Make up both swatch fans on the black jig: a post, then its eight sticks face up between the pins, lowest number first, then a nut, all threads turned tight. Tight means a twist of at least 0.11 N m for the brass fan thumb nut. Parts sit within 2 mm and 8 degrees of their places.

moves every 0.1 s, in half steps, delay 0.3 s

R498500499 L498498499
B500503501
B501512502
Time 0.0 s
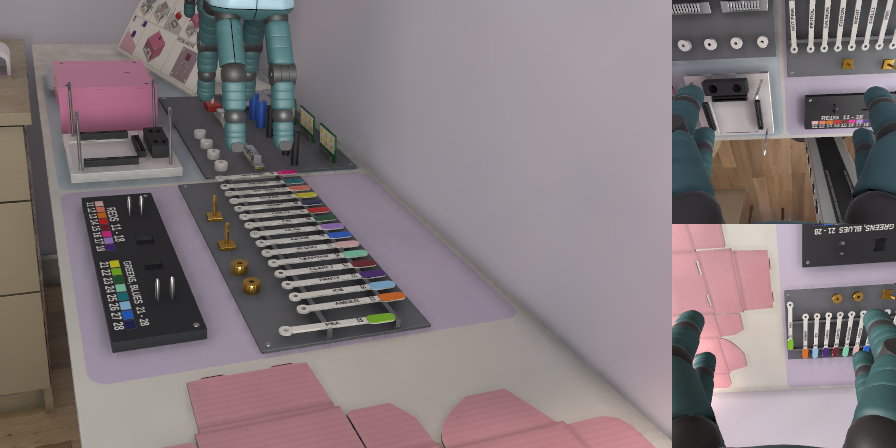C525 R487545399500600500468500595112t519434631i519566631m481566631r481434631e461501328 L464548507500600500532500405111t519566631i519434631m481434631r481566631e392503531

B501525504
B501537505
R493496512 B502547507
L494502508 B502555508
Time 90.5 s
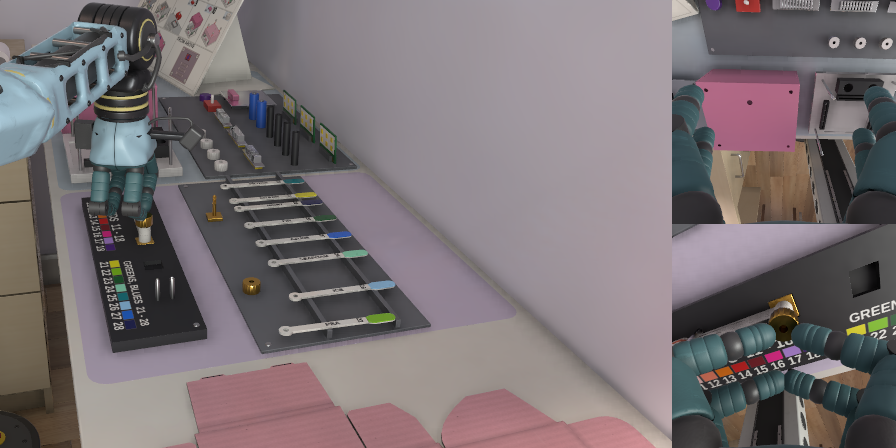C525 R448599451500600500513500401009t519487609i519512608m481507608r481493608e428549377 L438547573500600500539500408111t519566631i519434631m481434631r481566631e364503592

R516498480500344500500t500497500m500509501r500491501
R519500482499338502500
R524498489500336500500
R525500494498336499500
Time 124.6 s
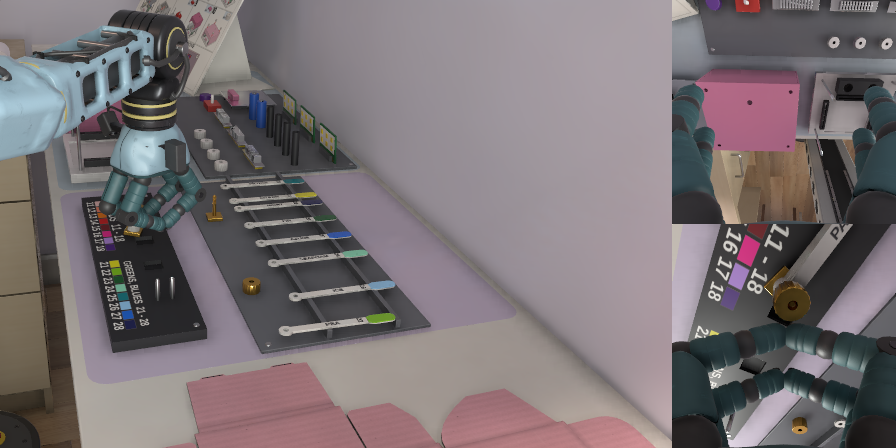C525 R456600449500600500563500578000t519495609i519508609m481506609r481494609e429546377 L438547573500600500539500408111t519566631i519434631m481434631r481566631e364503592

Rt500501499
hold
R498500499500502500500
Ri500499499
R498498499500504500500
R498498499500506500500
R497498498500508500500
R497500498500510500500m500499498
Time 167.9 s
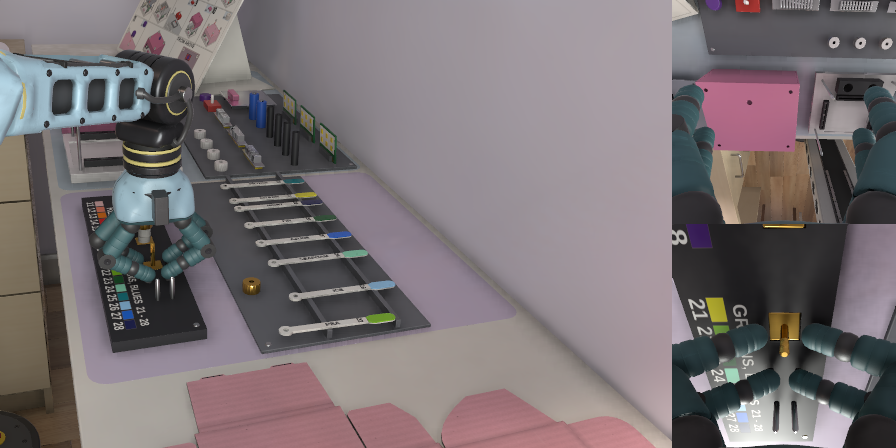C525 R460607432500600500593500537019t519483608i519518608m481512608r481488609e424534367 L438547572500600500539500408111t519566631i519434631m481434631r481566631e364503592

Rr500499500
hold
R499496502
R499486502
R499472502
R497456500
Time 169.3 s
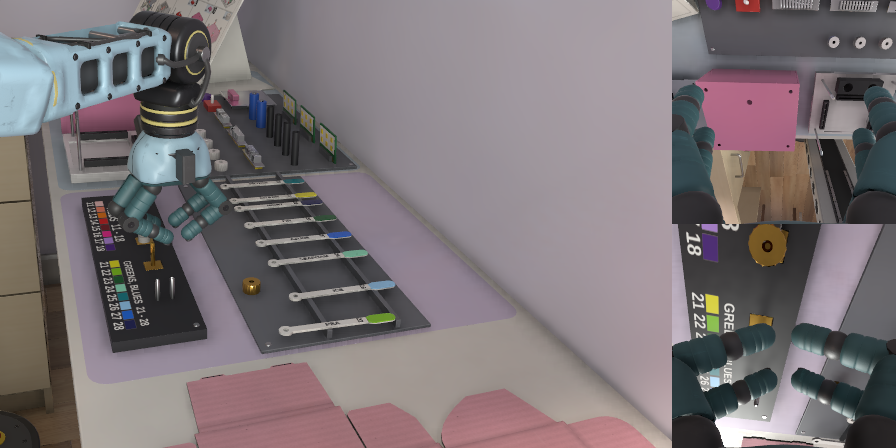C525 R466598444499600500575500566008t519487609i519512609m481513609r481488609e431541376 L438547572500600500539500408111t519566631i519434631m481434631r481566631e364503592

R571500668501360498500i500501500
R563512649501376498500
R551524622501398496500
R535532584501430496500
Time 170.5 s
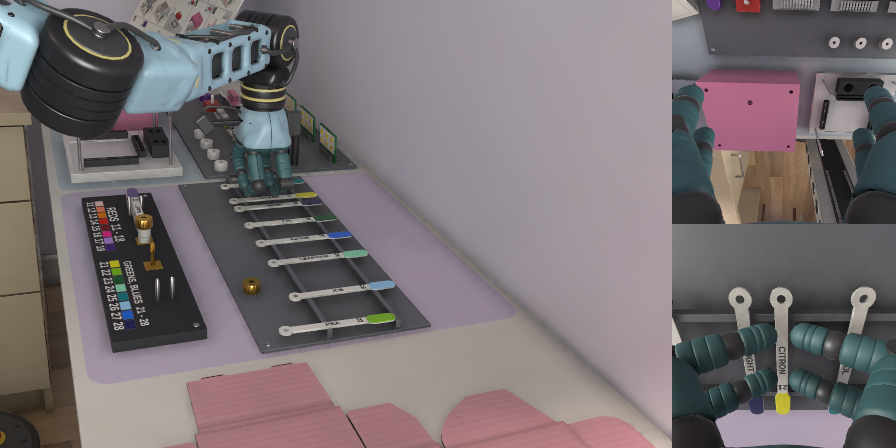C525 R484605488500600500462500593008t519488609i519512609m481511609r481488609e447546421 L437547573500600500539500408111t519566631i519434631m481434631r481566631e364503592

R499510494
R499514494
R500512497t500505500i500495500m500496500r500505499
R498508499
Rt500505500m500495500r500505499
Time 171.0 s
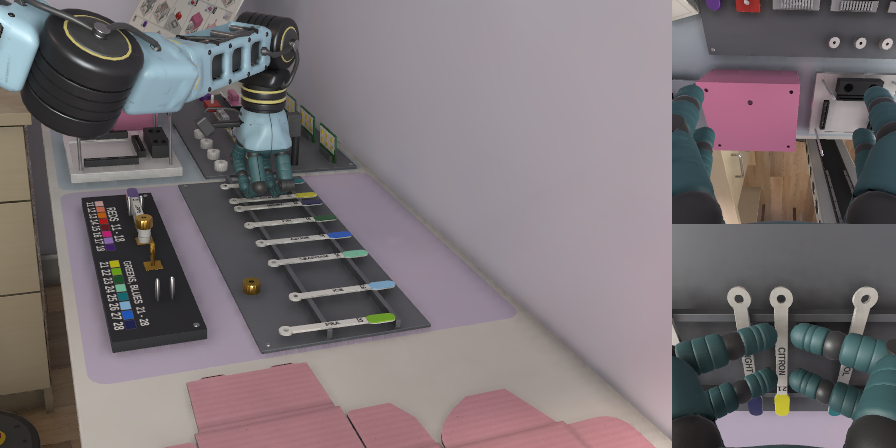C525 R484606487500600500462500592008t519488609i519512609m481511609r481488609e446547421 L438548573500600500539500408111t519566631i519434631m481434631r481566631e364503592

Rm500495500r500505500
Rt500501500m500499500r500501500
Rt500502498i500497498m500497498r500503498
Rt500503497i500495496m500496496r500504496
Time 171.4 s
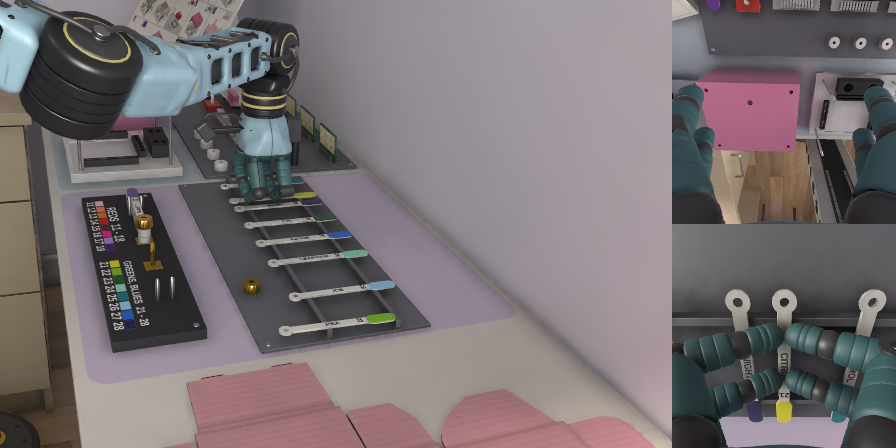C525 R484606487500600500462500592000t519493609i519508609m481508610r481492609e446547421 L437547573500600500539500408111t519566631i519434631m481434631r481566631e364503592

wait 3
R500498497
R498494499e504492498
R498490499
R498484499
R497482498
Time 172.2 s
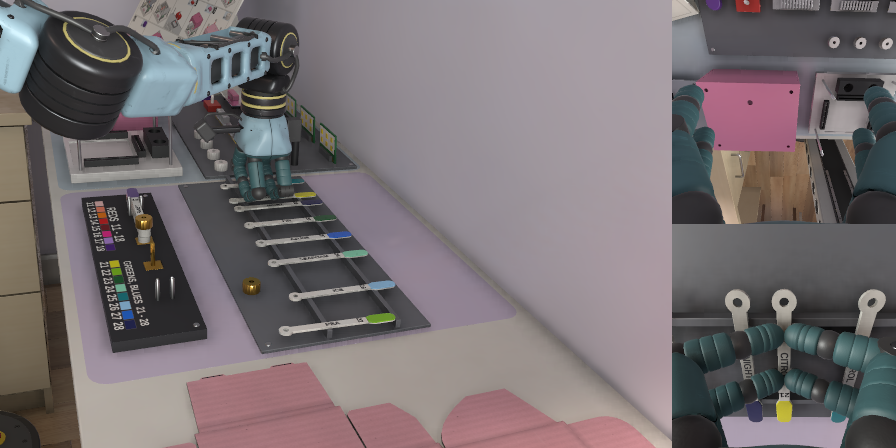C525 R484606487500600500462500592000t519492609i519508609m481508609r481492609e446547421 L438548573500600500539500408111t519566631i519434631m481434631r481566631e364503592

R497486498
hold
hold
hold
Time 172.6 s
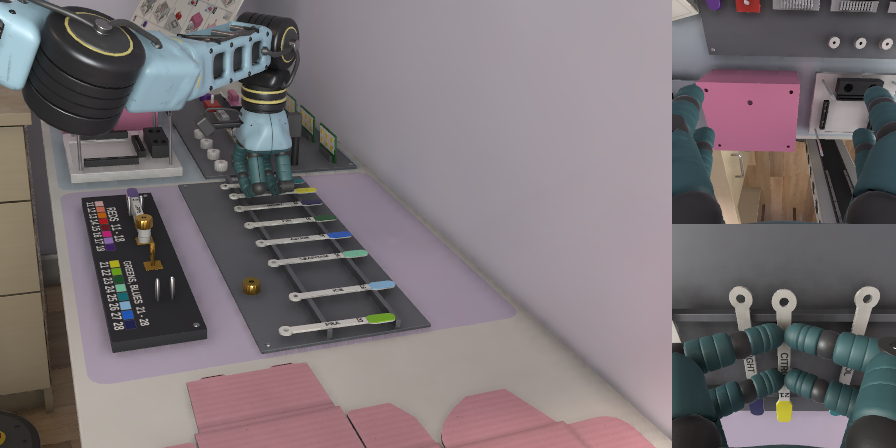C525 R484604487500600500462500592000t519492609i519508609m481508609r481492609e447546420 L437547573500600500539500408111t519566631i519434631m481434631r481566631e364503592

R494484482500514500500
R484470462502528501500
R471456426502556501500
R457454392500580500500
R445462360500606500500
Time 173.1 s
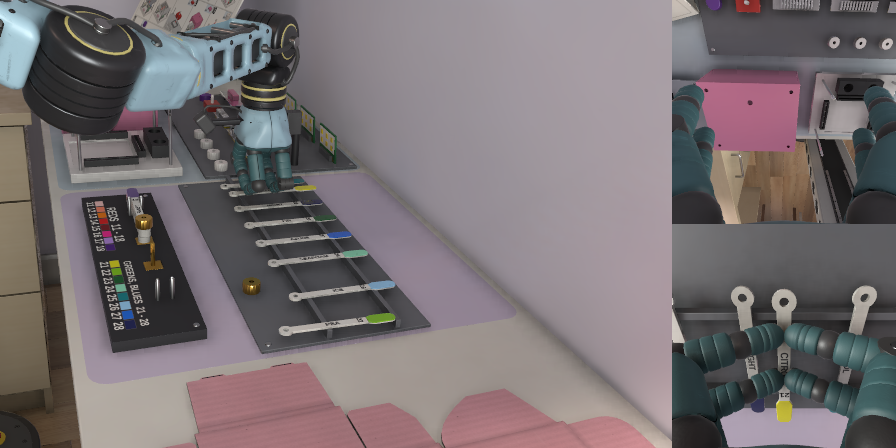C525 R484603486500600500465500594000t519492609i519508609m481508609r481492609e447545418 L438548573500600500539500408111t519566631i519434631m481434631r481566631e364503592

R435478337500622500500
R428490323499634502500
R428496321499636502500e417454335
R430500330499630502500
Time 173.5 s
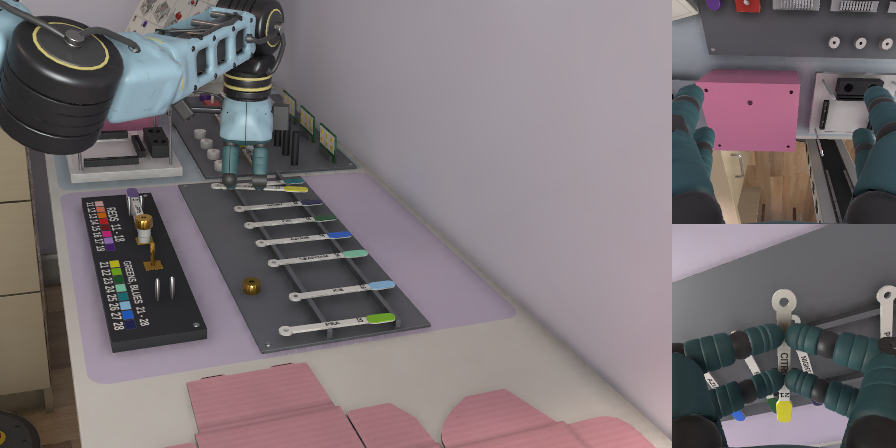C525 R478597470501600501507499600000t519492609i519508609m481508609r481492609e443546397 L438548573500600500539500408111t519566631i519434631m481434631r481566631e364503592

R436504345499618502500
R447512377500596503500
R459518409500570503500
R475514445499544502500
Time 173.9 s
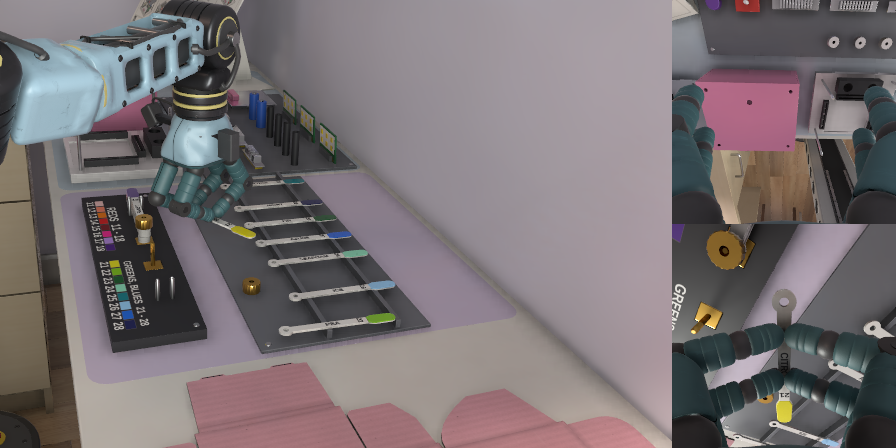C525 R467597440501600501576499565000t519492609i519508609m481508609r481492609e430537372 L438547572500600500539500408111t519566631i519434631m481434631r481566631e364503592

R487508472499522502500
hold
hold
R498500499
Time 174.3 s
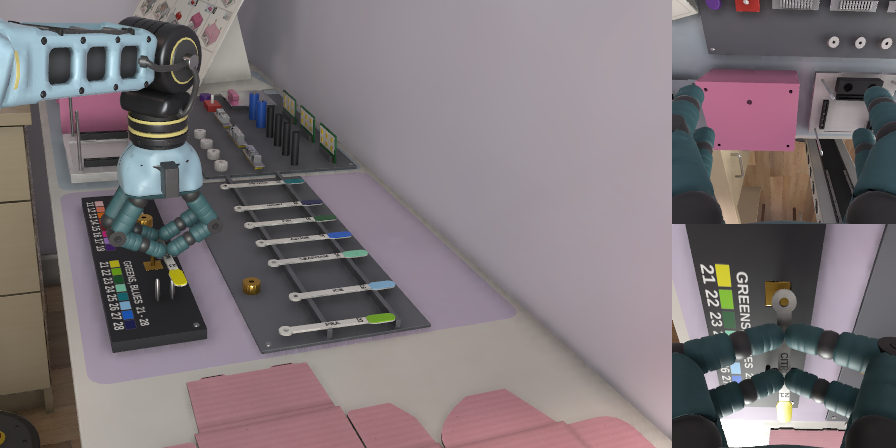C525 R462599429501600501592499539000t519492609i519508609m481508609r481492609e423529364 L438547572500600500539500408111t519566631i519434631m481434631r481566631e364503592

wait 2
R497502500
R497506500
R497510500500498500500
R499514502
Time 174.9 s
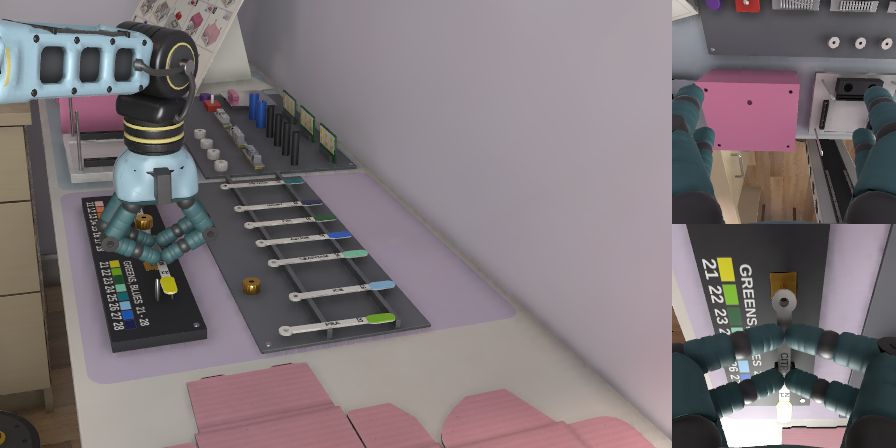C525 R462599428500600500593500537000t519492609i519508609m481508609r481492609e423528364 L438547572500600500539500408111t519566631i519434631m481434631r481566631e364503592

R499522502
R497530500
R498534499
R498532499t500502499i500497498m500497498r500503498
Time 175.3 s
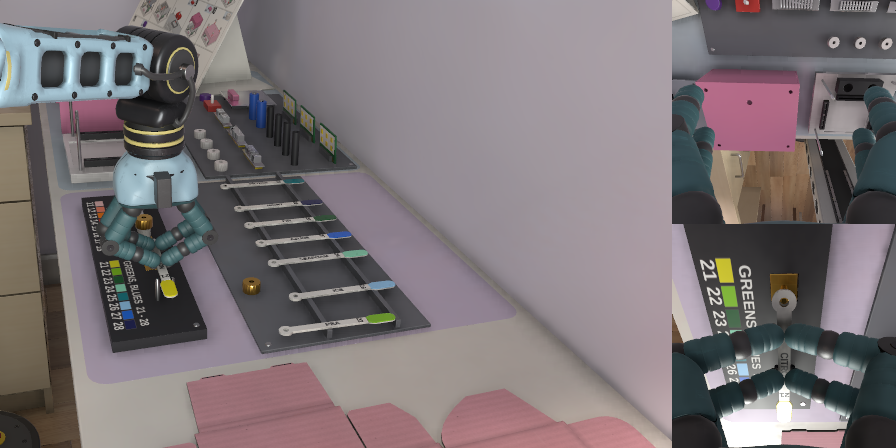C525 R462601428500600500593500538000t519492609i519508609m481508609r481492609e423530364 L438547572500600500539500408111t519566631i519434631m481434631r481566631e364503592

R498524499t500501499i500499499m500500501r500500501
R497514500t500499500i500501500m500503501r500497501
Rt500496500i500503500m500505501r500495501
Ri500504500
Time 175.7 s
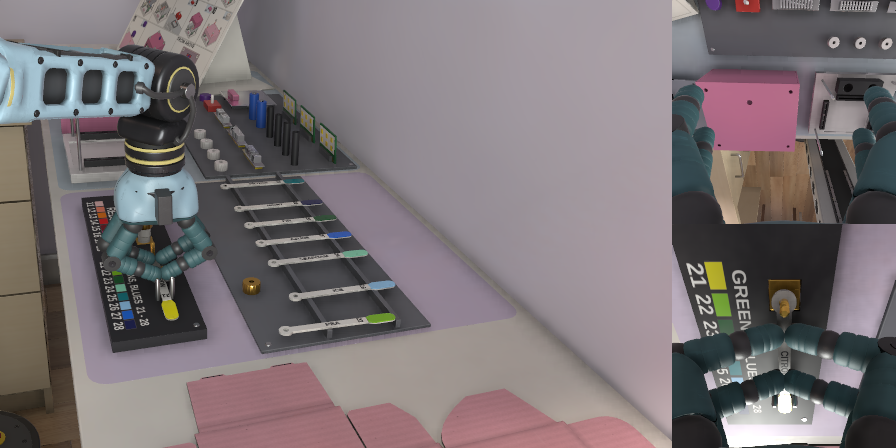C525 R462606428500600500592500538000t519492609i519508609m481507608r481494608e423532365 L438547572500600500539500408111t519566631i519434631m481434631r481566631e364503592

R498502499i500503500
hold
hold
R498488499r500499500
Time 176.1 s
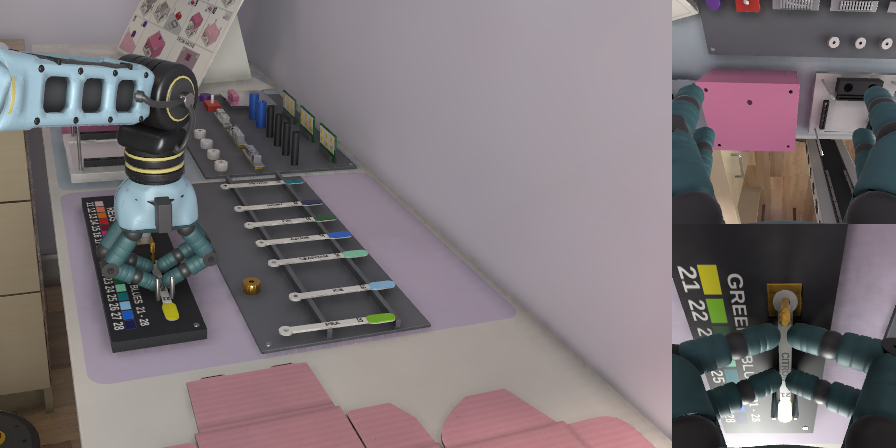C525 R462607428500600500592500538007t519489609i519511609m481511608r481489609e423532365 L438547572500600500539500408111t519566631i519434631m481434631r481566631e364503592

R500474500t500499500
R505456497500494500500
R515446494500484500500
R538452484500462500500
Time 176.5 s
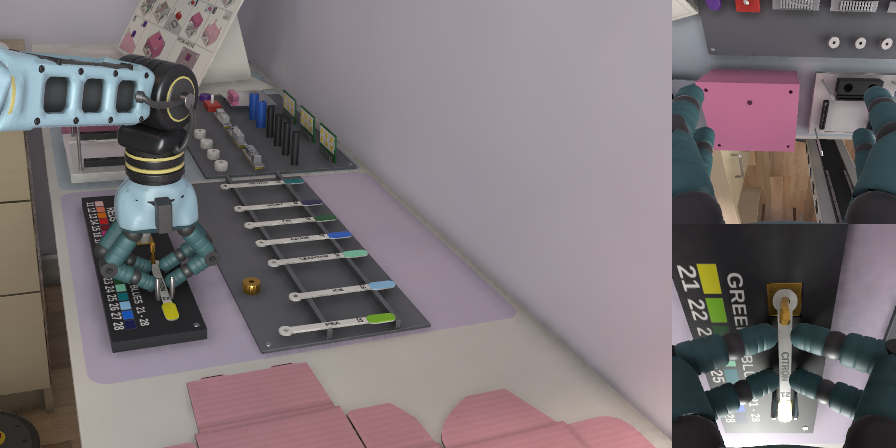C525 R462606428500600500592500538008t519488609i519512609m481511609r481488609e423531365 L438547572500600500539500408111t519566631i519434631m481434631r481566631e364503592

R562468473500438500500
R588482463500412500500
R608492453498392499500
R623496447498378499500
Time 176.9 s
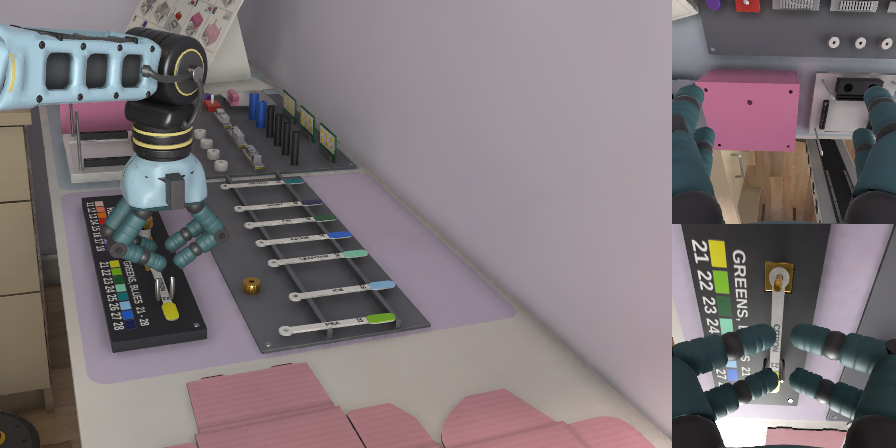C525 R467599426500600500585500553008t519488609i519512609m481511609r481488609e424529364 L437547572500600500539500408111t519566631i519434631m481434631r481566631e364503592

R629498444498372499500
R627500445498372499500
R621502447498378499500
R604514455498394499500
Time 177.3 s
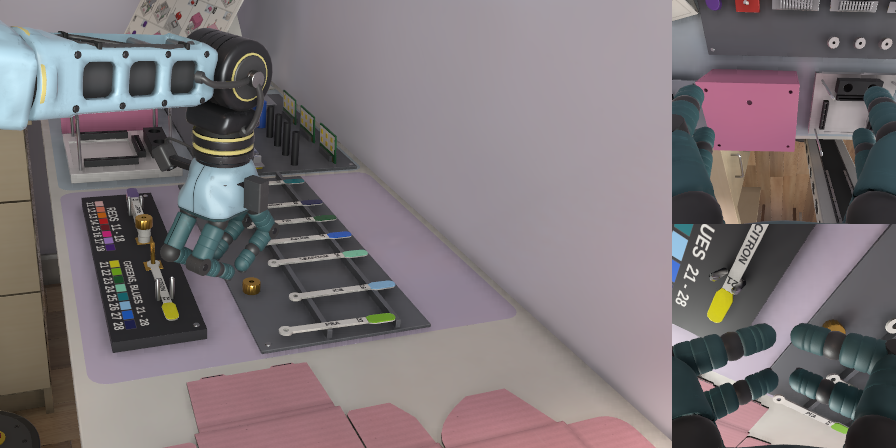C525 R485598419499600500539500592008t519488609i519512609m481511609r481488609e428533369 L438547572500600500539500408111t519566631i519434631m481434631r481566631e364503592

R583526463500414497500
R555536475500440497500
R531536486
R513526493497484498500
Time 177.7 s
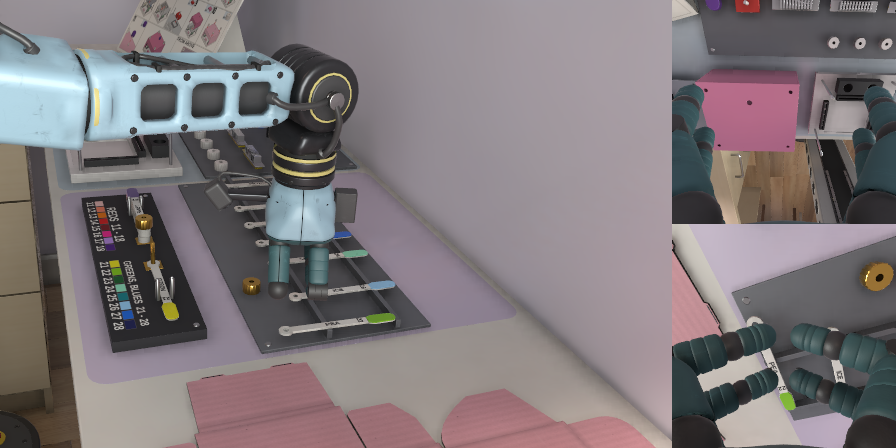C525 R503600411499600501481499598008t519488609i519512609m481511609r481488609e435538378 L438547572500600500539500408111t519566631i519434631m481434631r481566631e364503592

hold
hold
hold
hold
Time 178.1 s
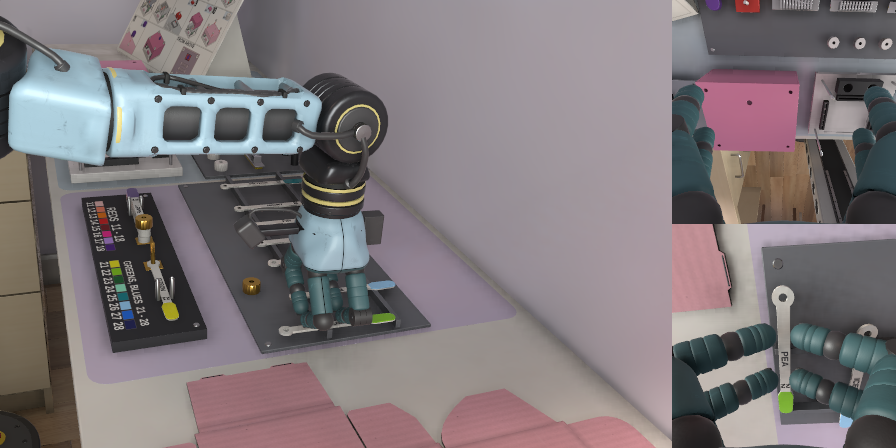C525 R507605410499600500466500594008t519488609i519512609m481511609r481488609e437539381 L438547572500600500539500408111t519566631i519434631m481434631r481566631e364503592

R499504502
R496508502501498498500
R496512502
R497510500t500505500i500495500m500495500r500505500
R497506500500500500500
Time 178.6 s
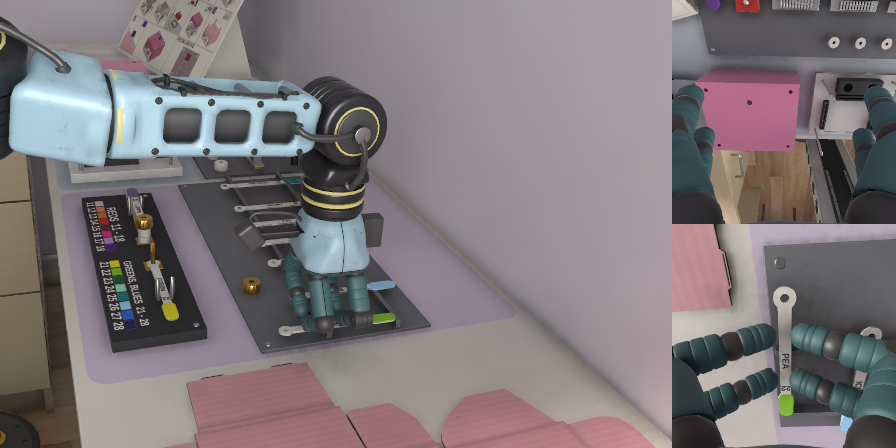C525 R507605410500600500466500594008t519488609i519512609m481511609r481488609e437540381 L438547572500600500539500408111t519566631i519434631m481434631r481566631e364503592

Rt500505500m500495500
Ri500495500
Rt500500499i500499499m500499499r500501499
Rt500502498i500497497m500496497r500504497
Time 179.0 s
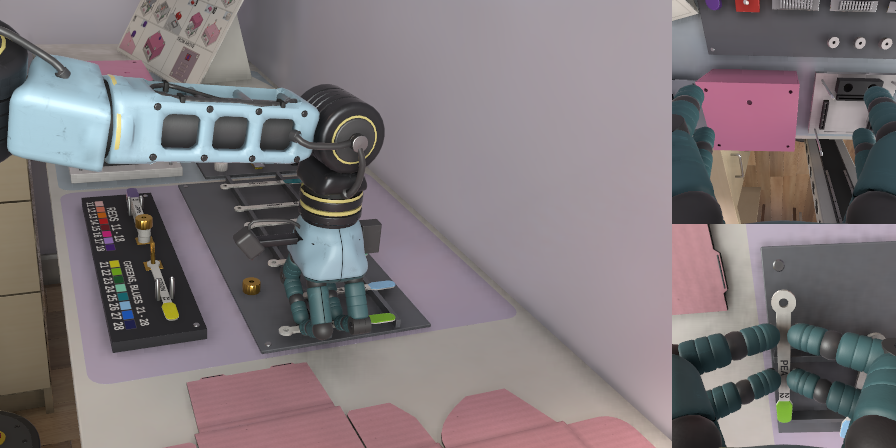C525 R507607410500600500465500594000t519492609i519508609m481508609r481492609e437540381 L438547572500600500539500408111t519566631i519434631m481434631r481566631e364503592

Rt500503497i500496496
hold
hold
R488488503500512500500
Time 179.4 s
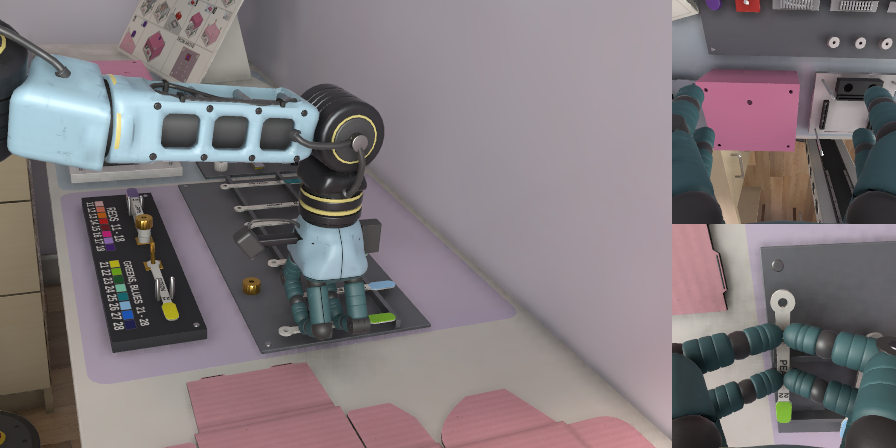C525 R507607410500600500465500594000t519492609i519508609m481507609r481492609e437540381 L438547572500600500539500408111t519566631i519434631m481434631r481566631e364503592

R474474510500526500500
R447456522500550500500e477478461
R420448534500574500500e467468448
R392456543500600500500
R373470550502620501500
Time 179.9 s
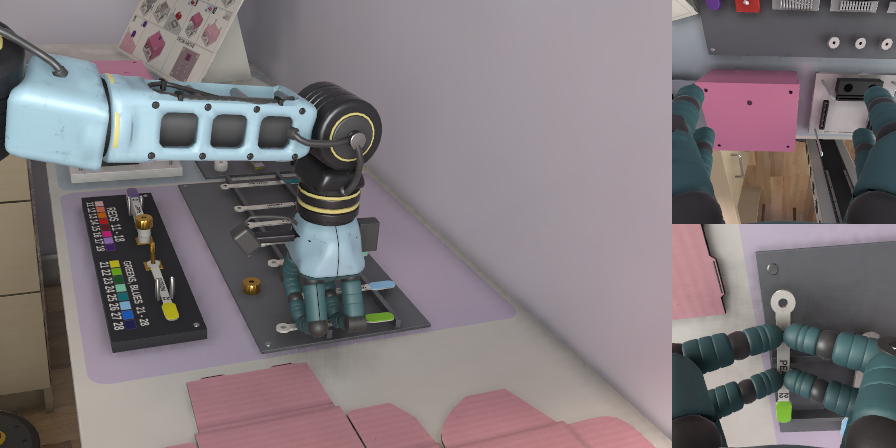C525 R504604411500600500476500597000t519492609i519508609m481507609r481492609e435539379 L438548572499600500539500408111t519566631i519434631m481434631r481566631e364503592

R361486556502632501500
R360494558503636502500
R364498556503630502500
R376500550503618502500
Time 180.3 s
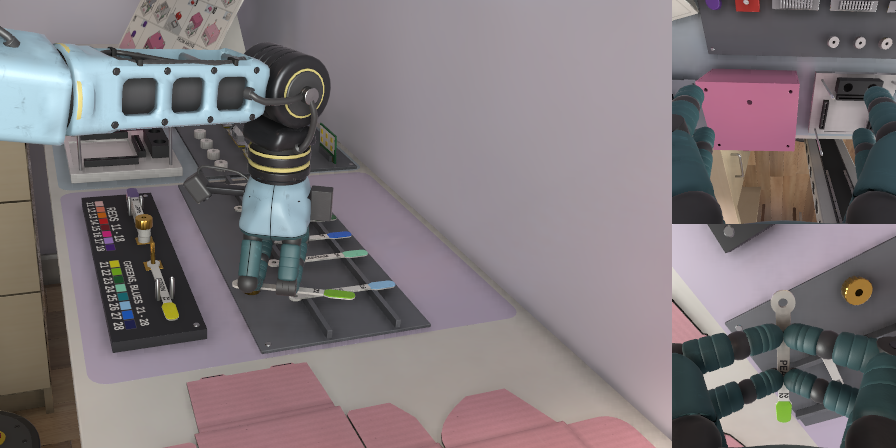C525 R487598418501600499534500594000t519492609i519508609m481507609r481492609e428533369 L438547572499600500539500408111t519566631i519434631m481434631r481566631e364503592

R399504540503594502500
R425506530502570501500
R454506520502544501500
hold
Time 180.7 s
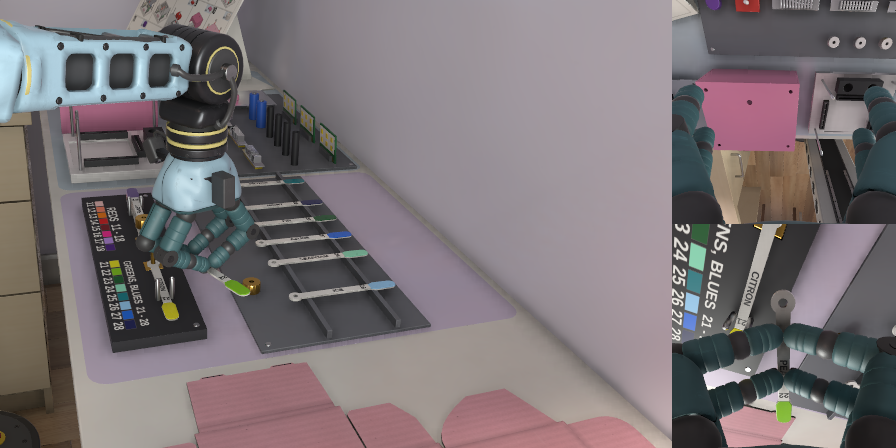C525 R468598426501600500584499554000t519492609i519508609m481507609r481492609e423529364 L438547572499600500539500408111t519566631i519434631m481434631r481566631e364503592

R489500504
hold
hold
hold
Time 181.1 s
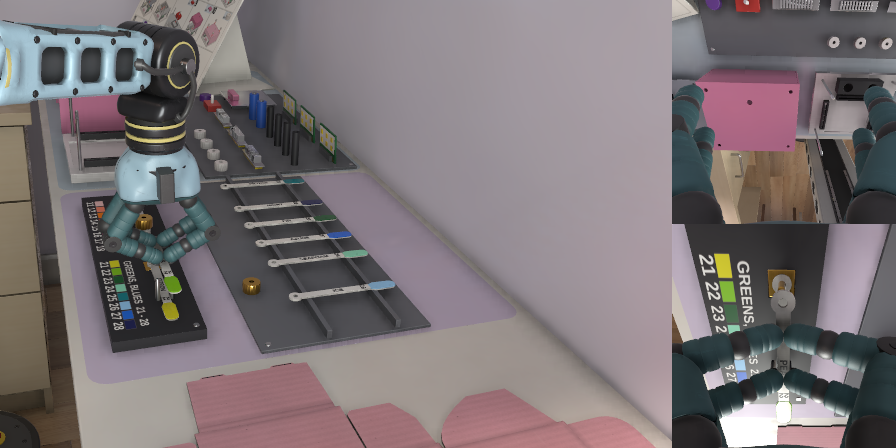C525 R462599428501600500593499538000t519492609i519508609m481507609r481492609e423529364 L438547572500600500539500408111t519566631i519434631m481434631r481566631e364503592

R498502499
R500506500499498502500
R499510502
R499514502
R497520500500500500500
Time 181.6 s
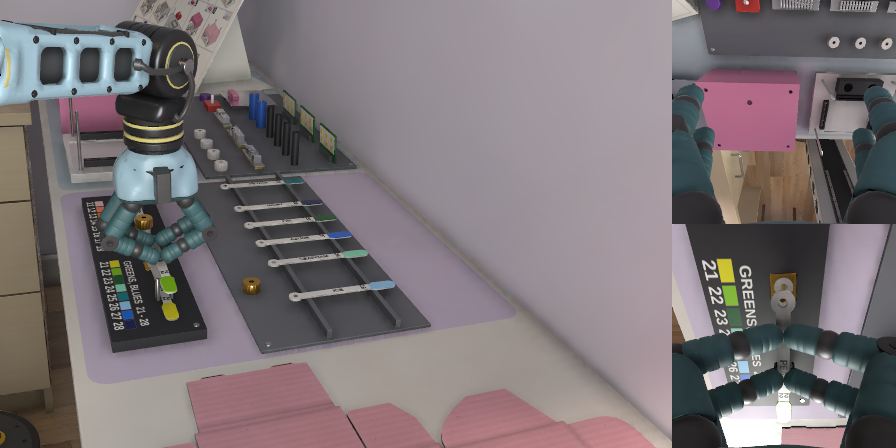C525 R462599428500600500593500538000t519492609i519508609m481507609r481492609e423529364 L438547572500600500539500408111t519566631i519434631m481434631r481566631e364503592

R498526499
R498530499
R498530499t500502499i500497498m500497498r500503498
R497522500t500501499i500499499m500499499r500501499
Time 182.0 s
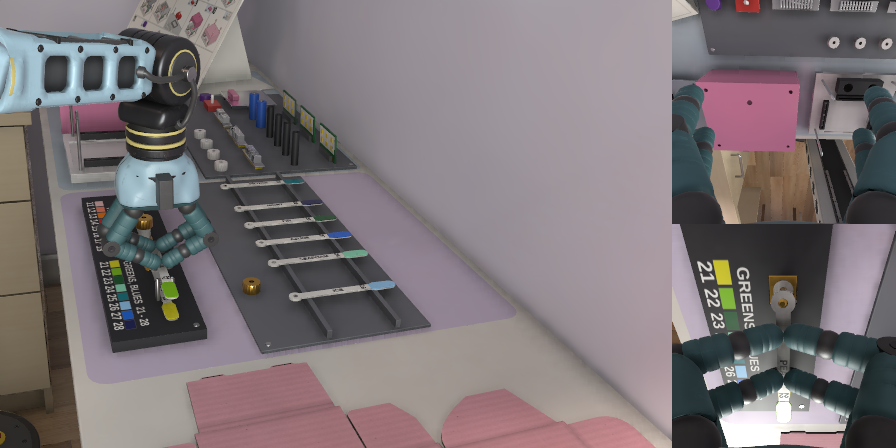C525 R462602428500600500592500538000t519492609i519508609m481507609r481492609e423531365 L438547572500600500539500408111t519566631i519434631m481434631r481566631e364503592

R497514500t500499500i500501500m500501500r500499500
Rt500496500i500504500m500504500r500496500
hold
Rt500498500r500498500
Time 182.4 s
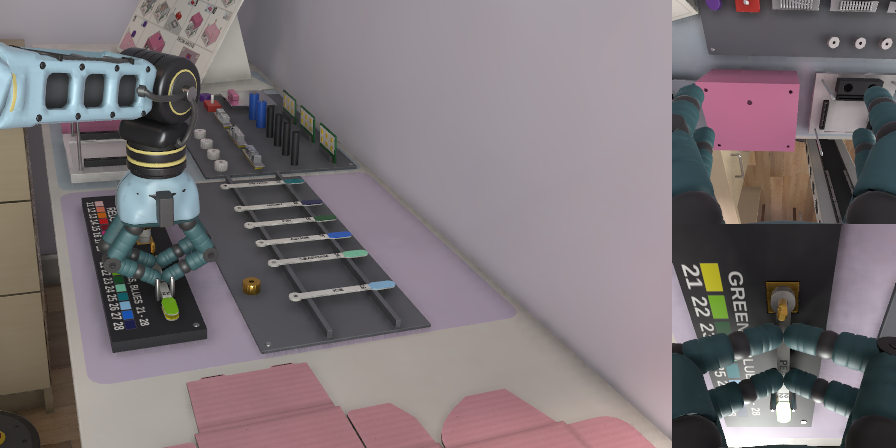C525 R462606428500600500593500538000t519492609i519508609m481508609r481492609e423532365 L438547572500600500539500408111t519566631i519434631m481434631r481566631e364503592

Rm500502500r500499500
hold
hold
R498486499t500499500
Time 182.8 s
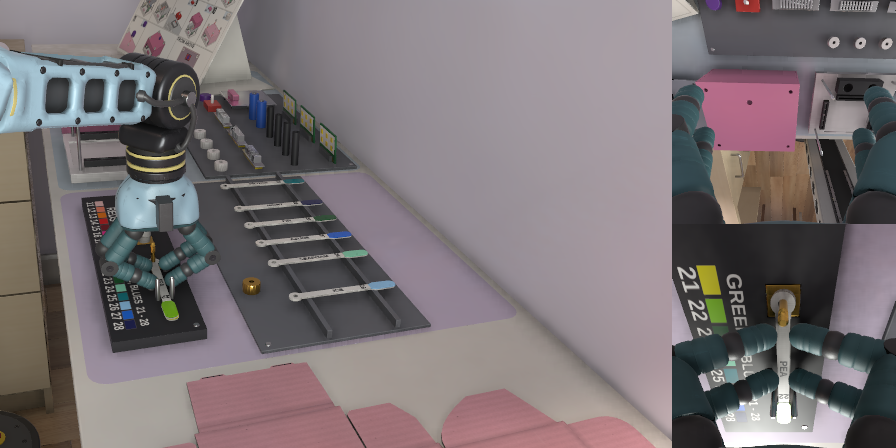C525 R462607428500600500593500538007t519489609i519512609m481512609r481488609e423533365 L438547572500600500539500408111t519566631i519434631m481434631r481566631e364503592

R500472503500496500500
R512456517500480500500
R524448534500460500500
R543456559500434500500
R558472581500412500500
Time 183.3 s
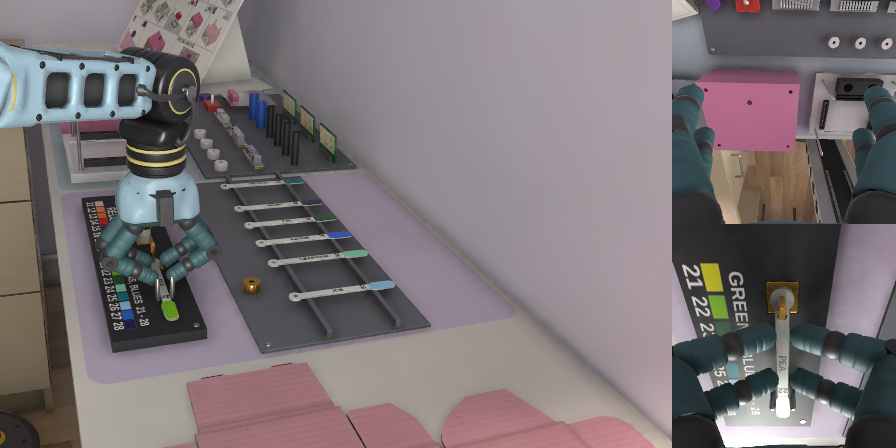C525 R463603429500600500590500543008t519488609i519512609m481512609r481488609e423532365 L438547572500600500539500408111t519566631i519434631m481434631r481566631e364503592

R572486600500392500500e571560597
R580494612501378498500
R582496619501370498500
R582496619500368497500
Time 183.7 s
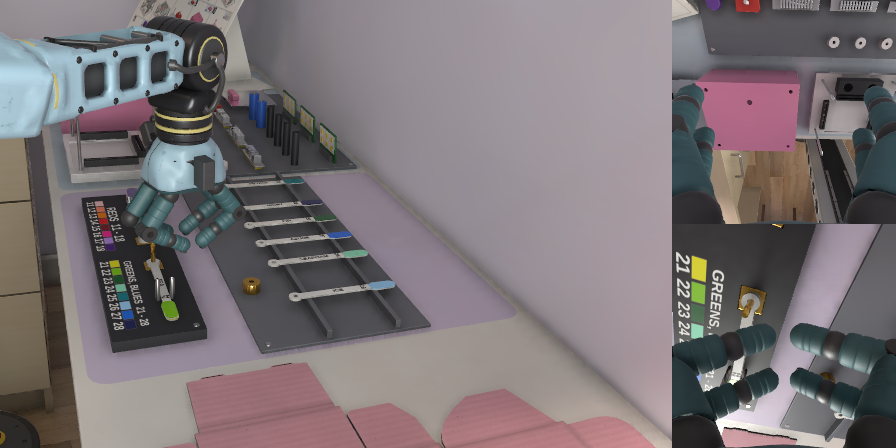C525 R471598440499600500567500574008t519488609i519512609m481512609r481488609e431540375 L438547572500600500539500408111t519566631i519434631m481434631r481566631e364503592

R577496612500376497500
R570500599500390497500
R555512576500414497500
R539526554500438497500
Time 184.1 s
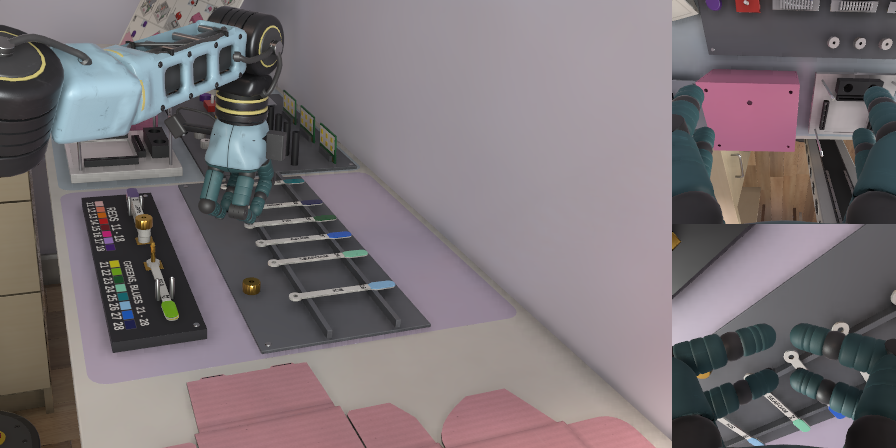C525 R484598458499600500505500600008t519488609i519512609m481512609r481488609e442545394 L438547573500600500539500408111t519566631i519434631m481434631r481566631e364503592

R522536530500464497500
R509536515501482498500
R502526504
hold
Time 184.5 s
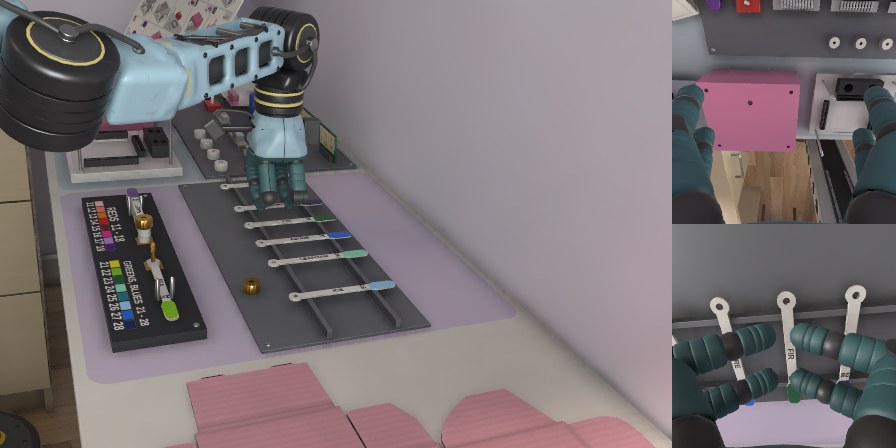C525 R491602469499600499464500593008t519488609i519512609m481512609r481488609e446545407 L438548573500600500539500408111t519566631i519434631m481434631r481566631e364503592

hold
R498502499
hold
hold
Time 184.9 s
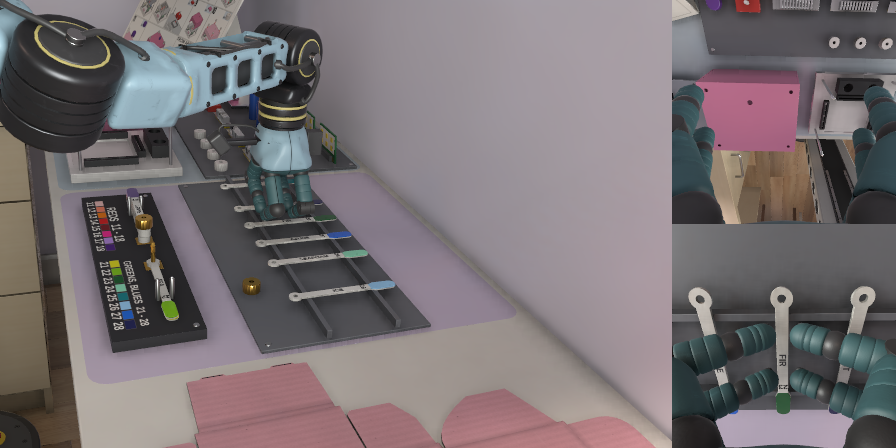C525 R491604469499600500462500593008t519488609i519512609m481512609r481488609e446546408 L438547573500600500539500408111t519566631i519434631m481434631r481566631e364503592

R500506497
R500510497
R500514497
R498512499t500505500i500495500m500495500r500505500
R498508499
